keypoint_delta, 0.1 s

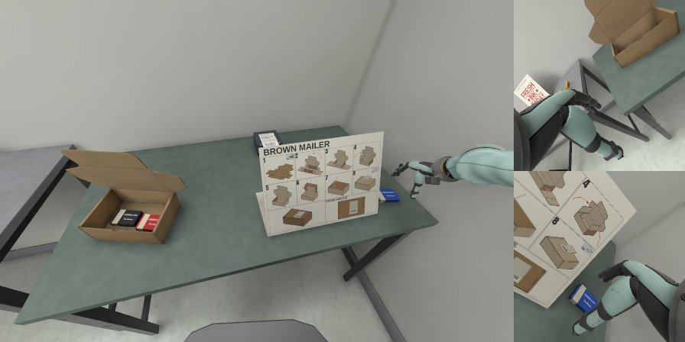R 474 444 389, 0 100 0, -3 0 100, 81, tips 13 -8 104, 18 86 105, 3 87 105. L -572 435 -29, 0 100 0, 39 0 -92, 70, tips 12 2 105, 18 -80 105, 4 -81 105. Base. Head -2 39. Camera 596, 0 71 71, 100 0 0

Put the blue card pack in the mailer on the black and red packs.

R509512516500500505500500496t500500500i500502499m500500500 L499500499502501496499501505t500500500i500500500m500500500
